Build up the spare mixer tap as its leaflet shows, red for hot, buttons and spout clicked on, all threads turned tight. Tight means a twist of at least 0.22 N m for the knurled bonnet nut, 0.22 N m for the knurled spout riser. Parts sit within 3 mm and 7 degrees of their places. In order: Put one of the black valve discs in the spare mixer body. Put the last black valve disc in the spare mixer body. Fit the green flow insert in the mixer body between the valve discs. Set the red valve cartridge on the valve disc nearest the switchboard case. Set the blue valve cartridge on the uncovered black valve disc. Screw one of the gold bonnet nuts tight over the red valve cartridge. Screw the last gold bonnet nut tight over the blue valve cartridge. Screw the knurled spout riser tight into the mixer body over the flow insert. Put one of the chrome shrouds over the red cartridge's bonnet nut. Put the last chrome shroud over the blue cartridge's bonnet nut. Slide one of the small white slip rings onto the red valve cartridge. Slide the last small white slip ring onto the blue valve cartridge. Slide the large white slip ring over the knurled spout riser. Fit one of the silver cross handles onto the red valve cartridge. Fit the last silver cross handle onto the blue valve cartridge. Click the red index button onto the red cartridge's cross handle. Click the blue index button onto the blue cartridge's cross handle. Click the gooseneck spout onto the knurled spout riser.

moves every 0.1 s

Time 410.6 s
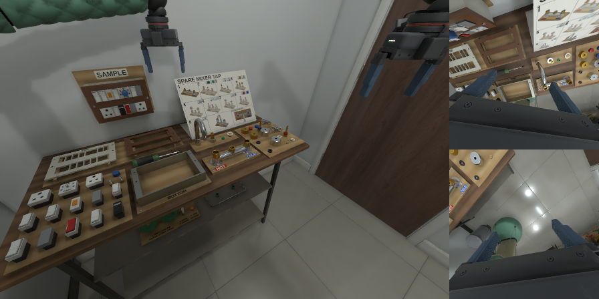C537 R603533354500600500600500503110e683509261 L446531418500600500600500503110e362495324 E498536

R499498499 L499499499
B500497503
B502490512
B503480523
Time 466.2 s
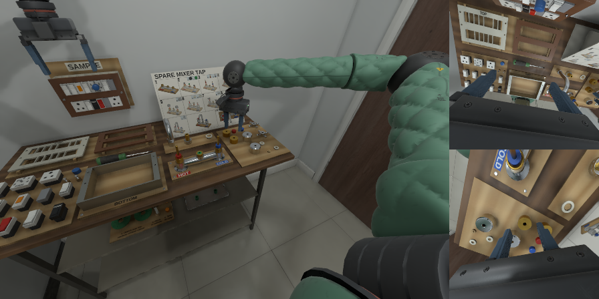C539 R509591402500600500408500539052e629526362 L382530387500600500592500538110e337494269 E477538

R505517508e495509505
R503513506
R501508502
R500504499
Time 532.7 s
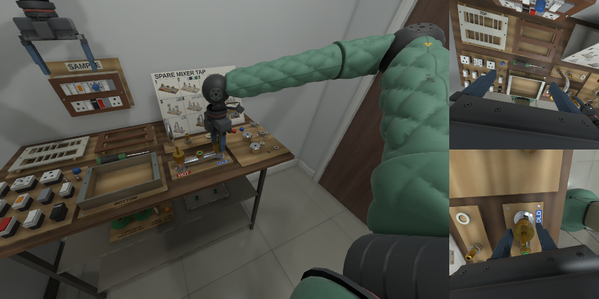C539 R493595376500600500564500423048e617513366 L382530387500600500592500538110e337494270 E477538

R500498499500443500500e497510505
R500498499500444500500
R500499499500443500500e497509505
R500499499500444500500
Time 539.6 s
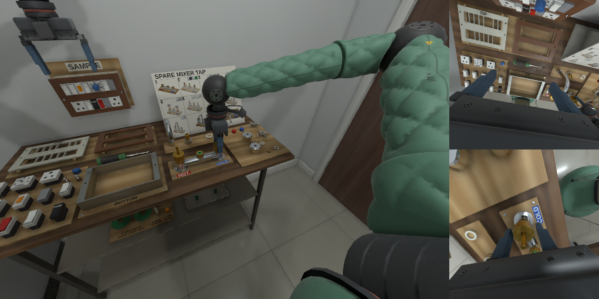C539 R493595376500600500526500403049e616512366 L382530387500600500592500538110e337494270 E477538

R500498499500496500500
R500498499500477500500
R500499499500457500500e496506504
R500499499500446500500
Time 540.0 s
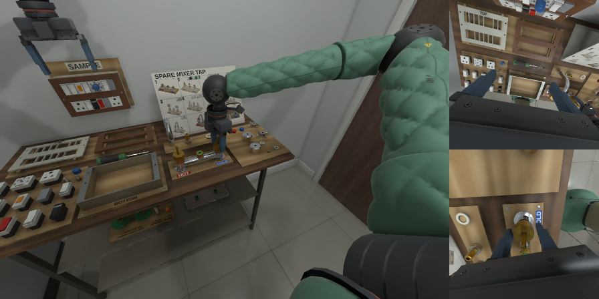C539 R494595376500600500563500422049e617513366 L382530387500600500592500538110e337494270 E477538

R499498499500444500500
R499499499500443500500e498509505
R500499499500442500500
R500498499500444500500
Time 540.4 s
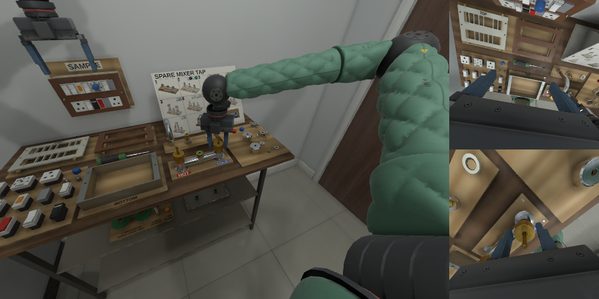C539 R493595376500600500600500494049e617516367 L382530387500600500592500538110e337494270 E477538

R500499499500443500500e496510505
R500499499500444500500
R500498498500443500500e496507504
R500499498500442500500
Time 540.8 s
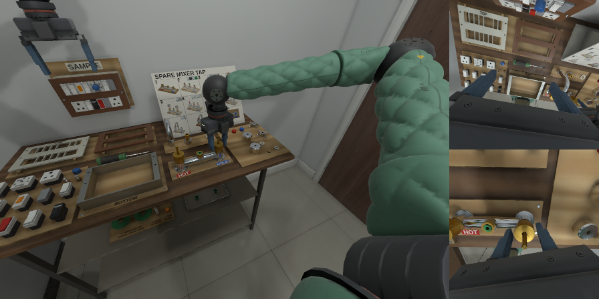C539 R493595376500600500572500570049e618520367 L382530387500600500592500538110e337494270 E477538

R500498499500443500500e496507504
R500499499500444500500
R499499499500443500500e496506504
R500499499500442500500
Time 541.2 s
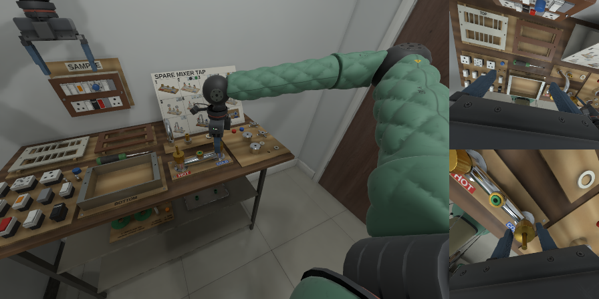C539 R493595376500600500498500600049e618522368 L382530387500600500592500538110e337494270 E477538

R499497499500444500500e496507504
R500498499500442500500
R500499499501443500500e496507504
R500499499501444500500
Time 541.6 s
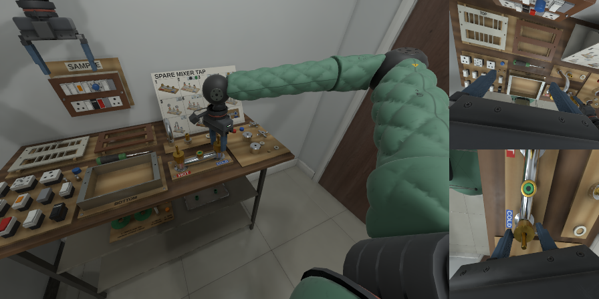C539 R493595376500600500425500566049e619525368 L382530387500600500592500538110e337494269 E477538

R499498498500443500500e496506504
R500499498500443500500
R500499499500444500500e497505503
R500499499500442500500
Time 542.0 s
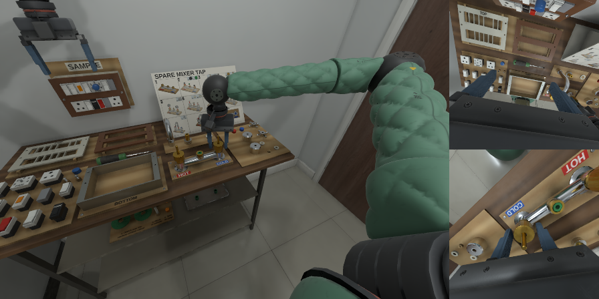C539 R493595376500600500400500490049e619527369 L382530387500600500592500538110e337494269 E477538

R500498499500443500500
R500499499500443500500e496506503
R500499499500444500500
R499498499500443500500
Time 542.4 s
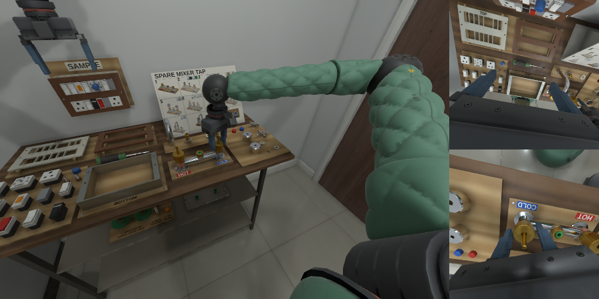C539 R494595376500600500440500420049e619529369 L382530387500600500592500538110e337494270 E477538

R499498498500447500500e496507504
R500498499500465500500
R500498499500486500500
hold
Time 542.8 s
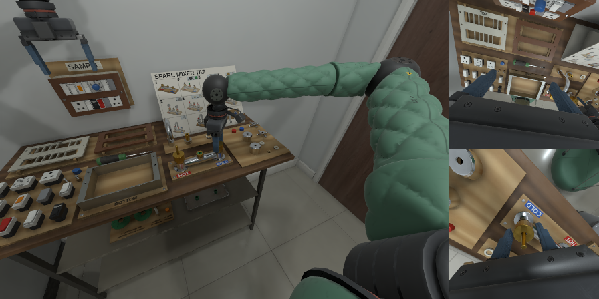C539 R493595376500600500478500403049e619531370 L382530387500600500592500538110e337494270 E477538

R500499499500500500478
hold
hold
hold
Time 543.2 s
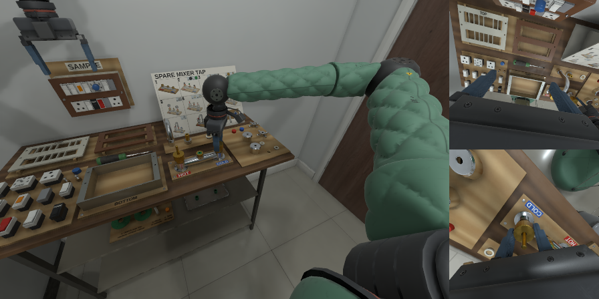C539 R494595376500600500478500403038e619531369 L382530387500600500592500538110e337494269 E477538

R499498498500504500500
R499498498500523500500
R499498498500543500500e495497502
R500498498500553500500
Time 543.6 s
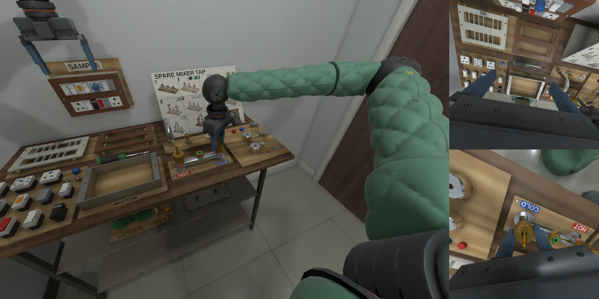C539 R493595376500600500440500420038e619530369 L382530387500600500592500538110e337494269 E477538

R500498498501555500500e495494501
R500498498501556500500
R499498498500555500500e494495502
R499498498500555499500
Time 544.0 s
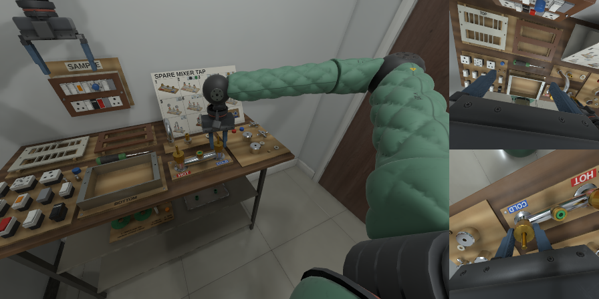C539 R493595376500600500401500488038e619528369 L382530387500600500592500538110e337494269 E477538

R499498498500556499500
R499498498500555500500e494496502
R499498498500556500500
R499498498500556500500e494495502
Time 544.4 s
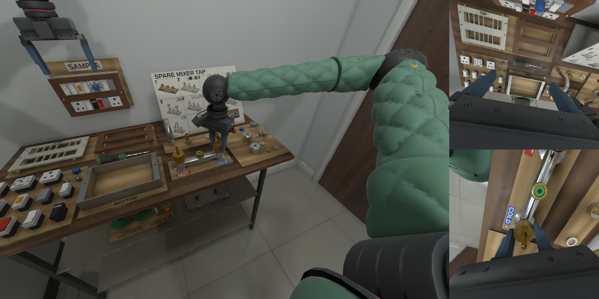C539 R493595376500600500422500563038e619526368 L382530387500600500592500538110e337494269 E477538

R499498498500556500500
R499498498500556500500e494495502
R499498498500556500500
R499498498500555500500e494495502
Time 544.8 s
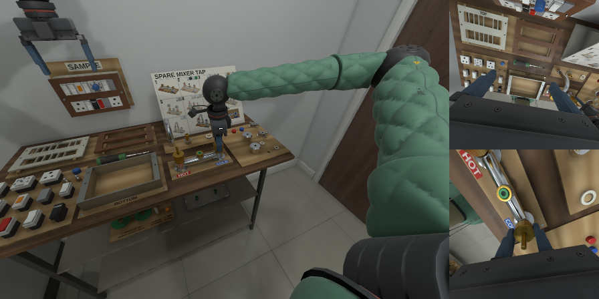C539 R494596376500600500491500600038e619524368 L382530387500600500592500538110e337494269 E477538

R499498498500554500500
R499498498500556500500e494495502
R499499498500556500500
R499499498500556500500e493495502
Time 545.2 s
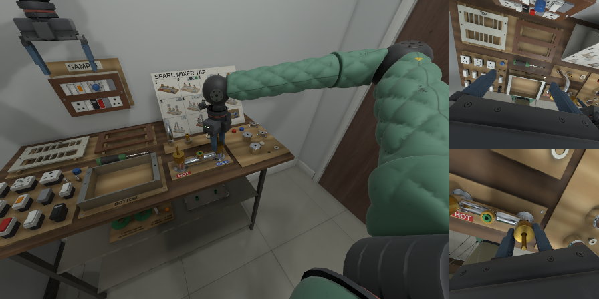C539 R493596376500600500564500576038e618521368 L382531387500600500592500538110e337494269 E477538

R499499498500558500500
R499498498500558500500e494494501
R500498498500557500500
R499498498501558500500e495492501
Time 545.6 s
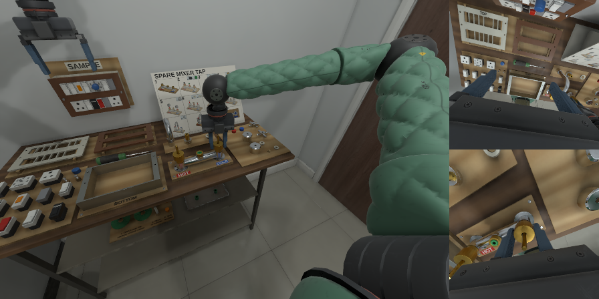C539 R493595376500600500600500507039e618518367 L382530387500600500592500538110e337494269 E477538

R499498498500554500500
R499498497500535500500
R499498498500515500500
hold
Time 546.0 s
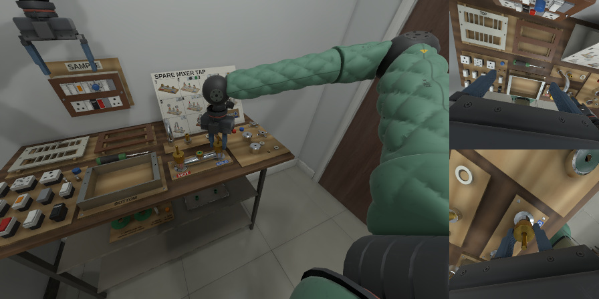C539 R493596376500600500594500467039e617516367 L382530387500600500592500538110e337494269 E477538

hold
R499498499500502500510
R499498499500501500509
R499498499500501500500
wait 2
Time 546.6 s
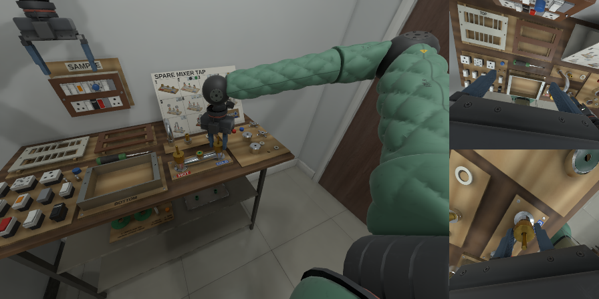C539 R493596376500600500594500466048e617516367 L382530387500600500592500538110e337494270 E477538

hold
R500498499500499500500
R500496499500490500500
R500493499500478500500e496500502
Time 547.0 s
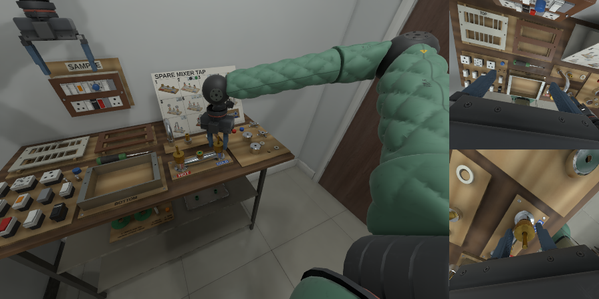C539 R493595376500600500596500471048e617517367 L382530387500600500592500538110e337494270 E477538

R500489499500466500500e497500502
R499487499500458500500e498501502
R497488501500454500500e494504504
R493489503500454500500e490505507
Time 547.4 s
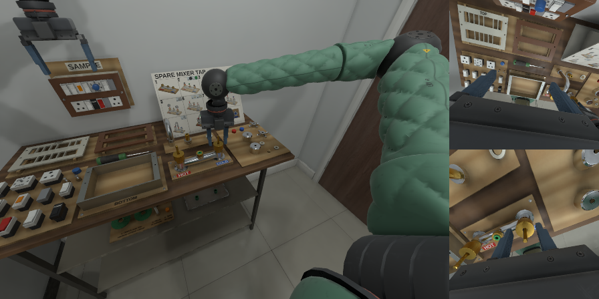C539 R493591376500600500596500528048e618516367 L382530387500600500592500538110e337494270 E477538

R487492508500454500500e484504510
R482495512500454500500e477505513
R475498517500454500500e470506516
R470499521500455500500e466507518
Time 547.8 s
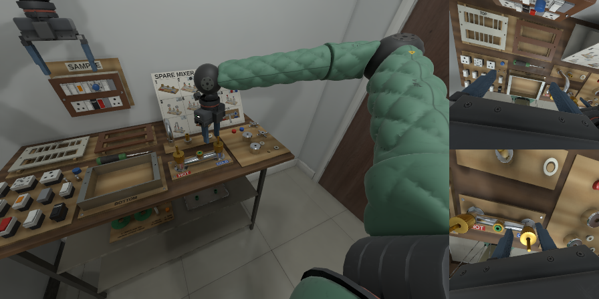C539 R486589382500600499558500581048e611518371 L382530387500600500592500538110e337494270 E477538

R467500523501454500500e463506518
R467501523501453500500e462508517
R467501523500453500500e462509516
R468502522500454500500e463511515
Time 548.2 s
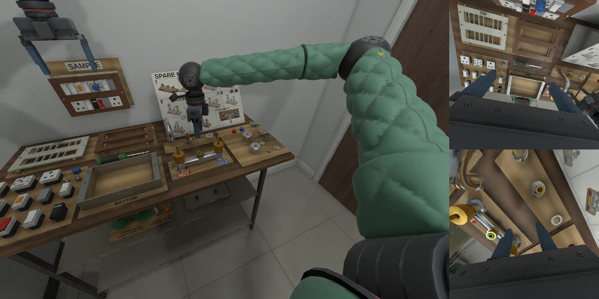C539 R472590392501600499494501600048e597520377 L382530387500600500592500538110e337494269 E477538

R470502521500454501500e466511513
R474504519500457501500e468514512
R478506516501466501500e472513510
R484509511501478500500e477511508
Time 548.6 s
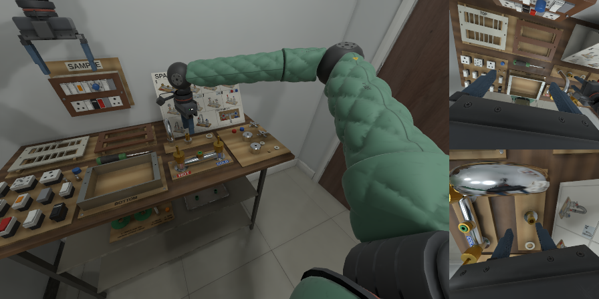C539 R461592400500600499439501579048e585523381 L382530387500600500592500538110e337494269 E477538

R490508507501489500500
R495507503
R499504500
R500502499
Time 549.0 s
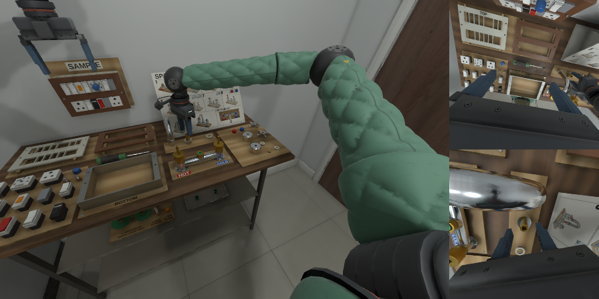C539 R458596402501600500431500572048e582525382 L382530387500600500592500538110e337494269 E477538

hold
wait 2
R501498499
hold
R502498500
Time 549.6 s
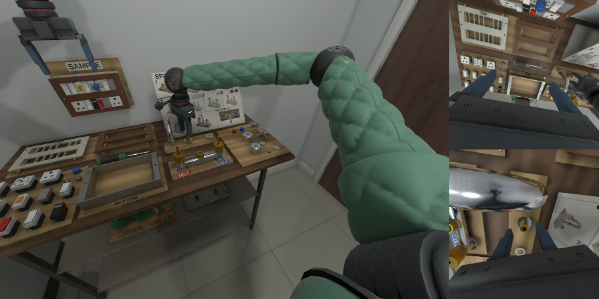C539 R458596402500600500431500573048e582526383 L382530387500600500592500538110e337494269 E477538

hold
hold
R501499499
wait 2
R501501499
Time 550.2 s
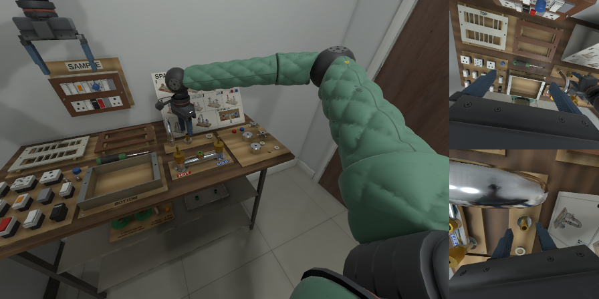C539 R458596403500600500431500573048e582526382 L382530387500600500592500538110e337494269 E477538

R501505499
R501515499
R500522499
R500523499e493514504
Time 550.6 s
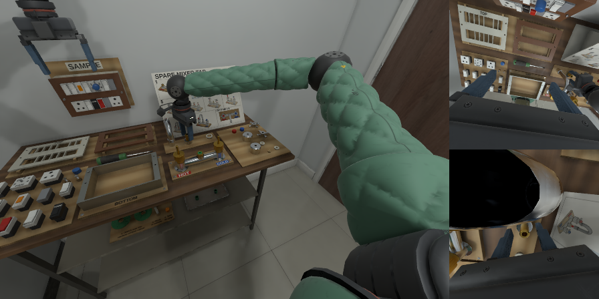C539 R458604403500600500431500573048e582529383 L382530387500600500592500538110e337494269 E477538

R501517500e493510503
R501511499e493509503
R501506499e493509503
R500502499e495505502
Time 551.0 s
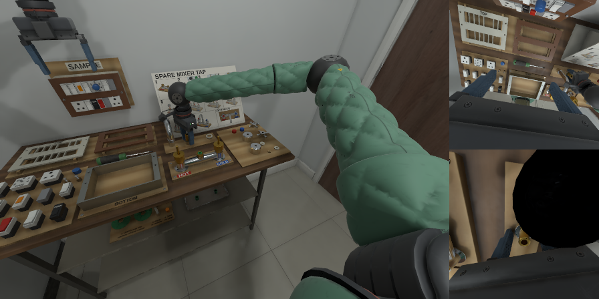C539 R458608403500600500431500573048e582531384 L382530387500600500592500538110e337494269 E477538

R500501499500500500476
hold
hold
hold
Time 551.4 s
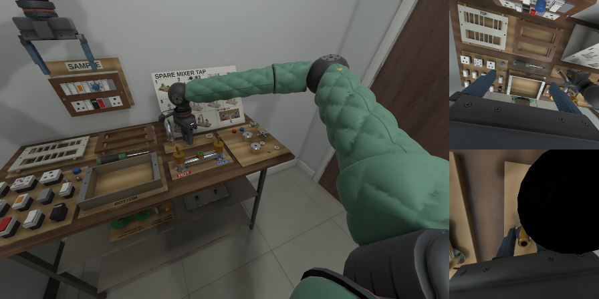C539 R458609403500600500431500573035e582531384 L382530387500600500592500538110e337494269 E477538

R501497499
R501492499
R501485498
R503472495
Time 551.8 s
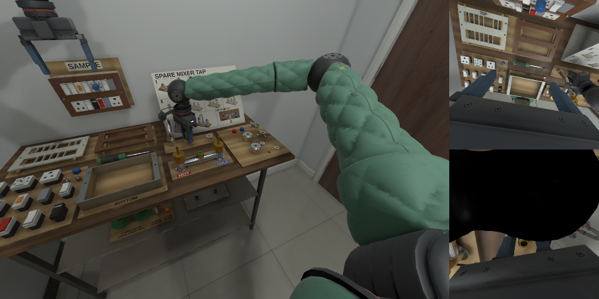C539 R458605402500600500431500573035e582530383 L382530387500600500592500538110e337494269 E477538

R505462490500498500500e503488497
R510462480500488501500e510486495
R516470470500477500500
R521479462500467500500
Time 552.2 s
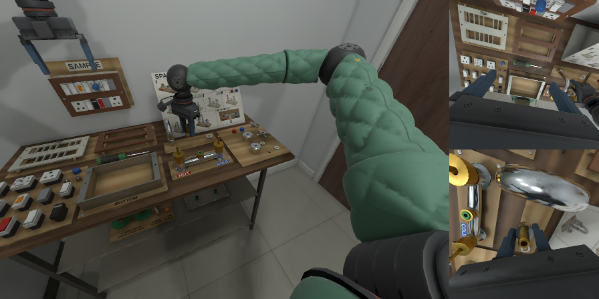C539 R463591393500600501417499555035e588524381 L382530387500600500592500538110e337494269 E477538

R524488455499461500500e521504495
R526495453499460500500e520506495
R525497454499463500500e519506495
R520500462500468499500e514507497
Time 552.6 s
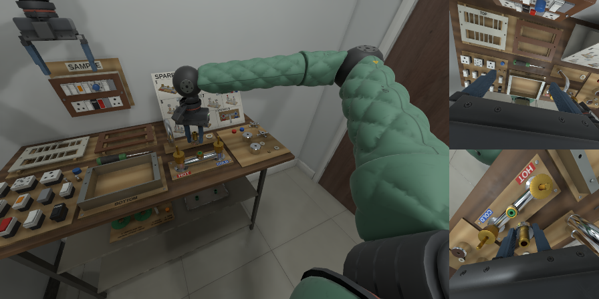C539 R473590375500600500400500503035e598525378 L382531387500600500592500538110e337494269 E477538

R515502471500474499500e509506498
R509503482499486500500
R505504490499495500500
R502503495
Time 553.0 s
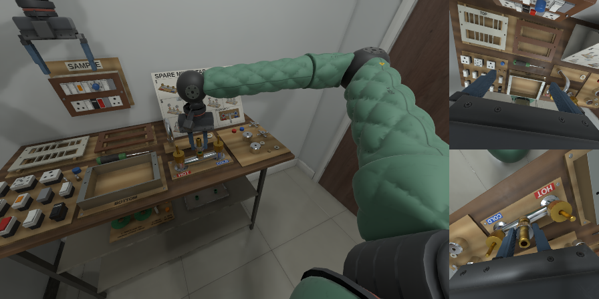C539 R477591368500600500401500485035e602526377 L382530387500600500592500538110e337494269 E477538

hold
R500500498
R500499499
hold
hold
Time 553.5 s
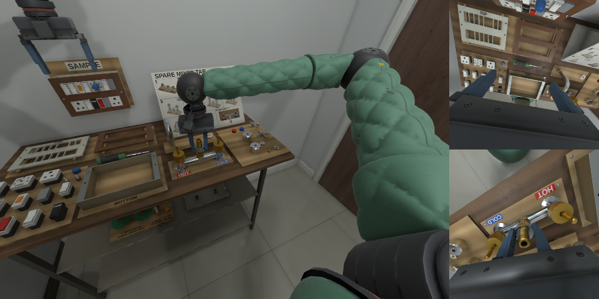C539 R477592368500600500401500485035e602526377 L382530387500600500592500538110e337494269 E477538

hold
hold
R499499499
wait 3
R500503499
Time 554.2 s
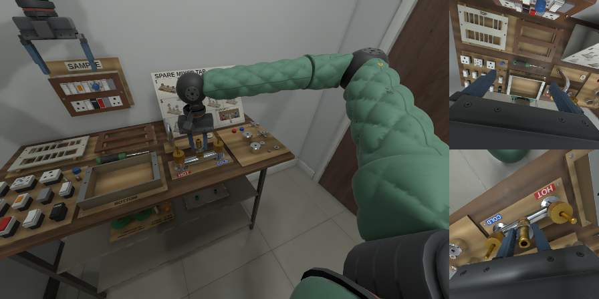C539 R476592368500600500401500485035e602526377 L382530387500600500592500538110e337494269 E477538

R500507499
R500508499
R500505499
R500503499
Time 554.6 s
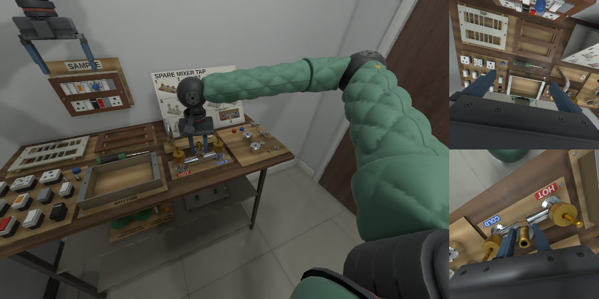C539 R476595368500600500401500485035e601528377 L382530387500600500592500538110e337494269 E477538

R500502499
hold
hold
hold
hold
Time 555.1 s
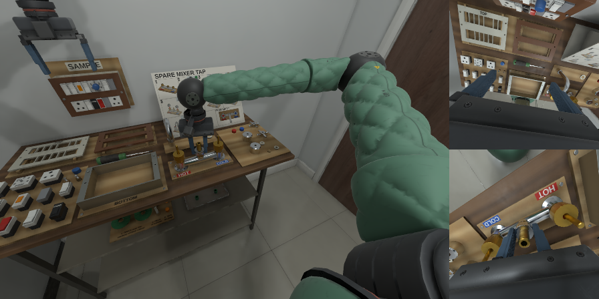C539 R476596368500600500401500485035e601528378 L382530387500600500592500538110e337494270 E477538

R500500498500503500500
R500500498500522500500e497498501
R500500498501543500500
R500500498501555500500
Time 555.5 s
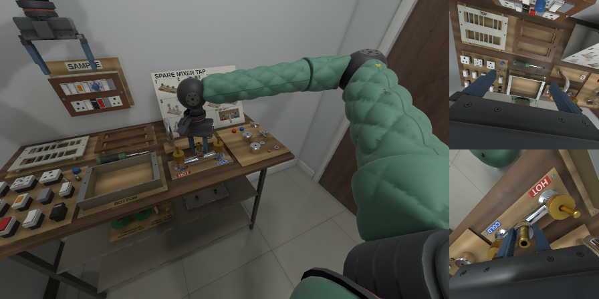C539 R476596368500600500401500516035e601527377 L382530387500600500592500538110e337494270 E477538

R500500498500555500500e497497501
R500500498500555501500
R500500498500555501500e497495500
R500500498500557500500
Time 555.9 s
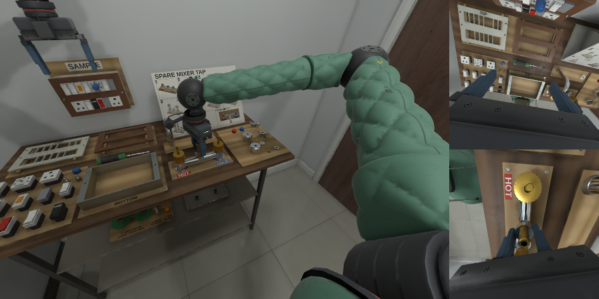C539 R476596368500600500443500582035e601524377 L382530387500600500592500538110e337494269 E477538

R500500498500555500500e496496501
R500500498500556500500
R500500498500556500500e496494500
R500500498500556500500
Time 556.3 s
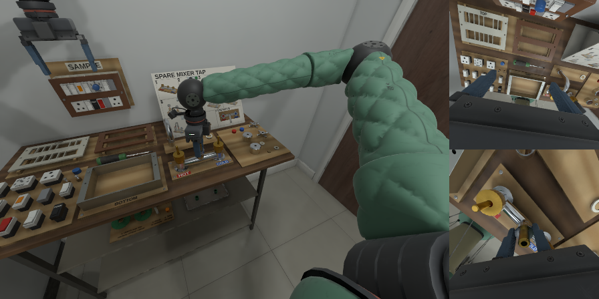C539 R476596368500600500521500598035e601521376 L382530387500600500592500538110e337494269 E477538

R500500498500555500500
R500500498500556500500e495495501
R500500498500555500500
R500500498500556500500e494493500
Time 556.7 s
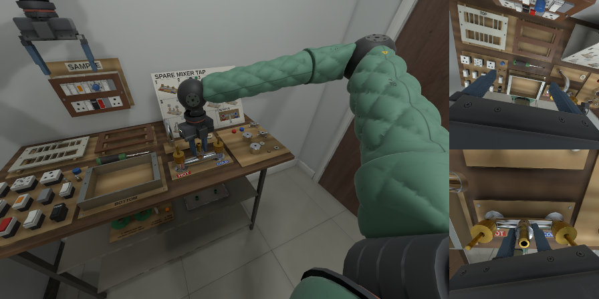C539 R476596368500600500585500553035e600518375 L382531387500600500592500538110e337494269 E477538

R500500498500556500500
R500500498500556500500e494494500
R500500498500557500500
R500500498500556500500e493493500
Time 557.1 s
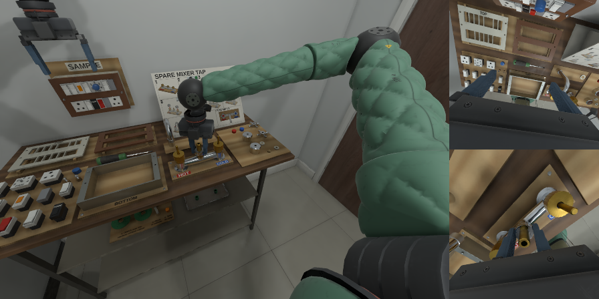C539 R476596368500600500597500475035e600514374 L382530387500600500592500538110e337494269 E477538

R500500498500556500500
R500500498500555500500e493493500
R500500498500553500500
R500500498500533500500
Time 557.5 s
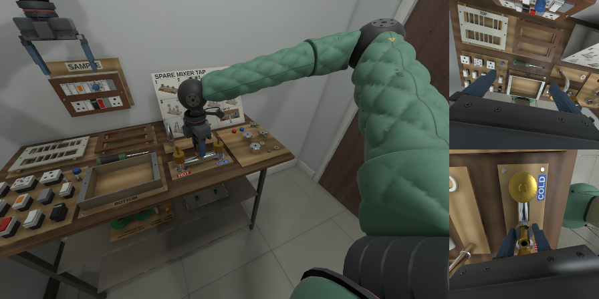C539 R476596368500600500551500414035e599510373 L382530387500600500592500538110e337494270 E477538

R500499498500513500500
hold
hold
R500500498500500500510
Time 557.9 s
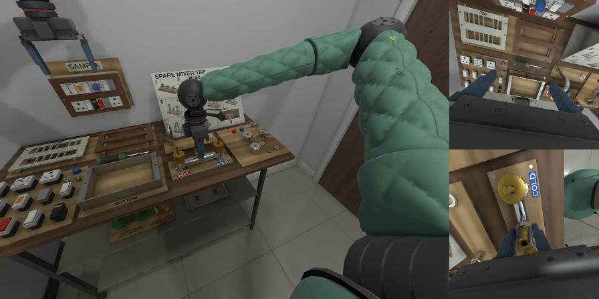C539 R476596368500600500540500408035e599510373 L382530387500600500592500538110e337494269 E477538

hold
hold
hold
R500498499500496500500
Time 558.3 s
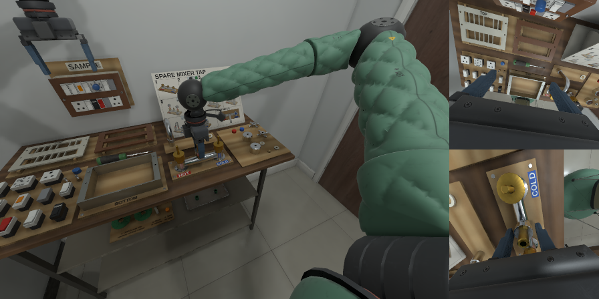C539 R476597368500600500541500409045e599510373 L382530387500600500592500538110e337494269 E477538

R500498499500477500500e496505503
R500498499500456500500
R500499499500446500500e498512505
R501499500500444500500
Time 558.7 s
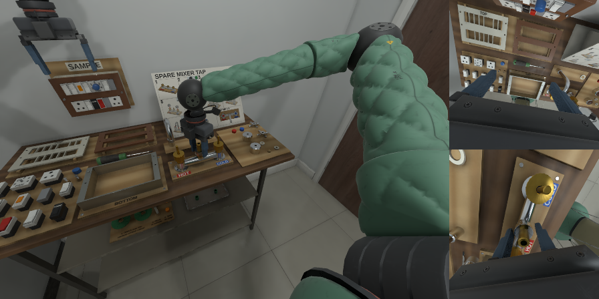C539 R476596368500600500586500449045e599512374 L382530387500600500592500538110e337494269 E477538

R500499500500443500500e498512505
R500499499500443500500
R500498499500443500500e497511504
R500499499500444500500
